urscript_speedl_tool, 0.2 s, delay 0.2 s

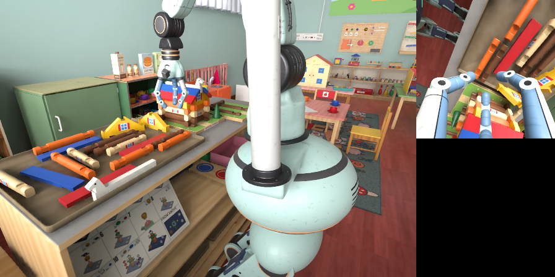R -123 216 819, 0 100 -1, -84 0 55, 44, tips 0 -30 147, 26 15 147, -26 15 147. Base. Camera 1197, 0 40 92, 100 -1 0

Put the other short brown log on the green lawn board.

speedl(in_tool([0.006, -0.001, 0.170, 0.00, 0.00, 0.00]), a=5)
rq_move(176)
set_thumb([0.000, 0.000, 0.000])
set_index([0.000, 0.000, 0.000])
set_middle([0.000, 0.000, 0.000])
set_base([0.000, 0.000, 0.00])
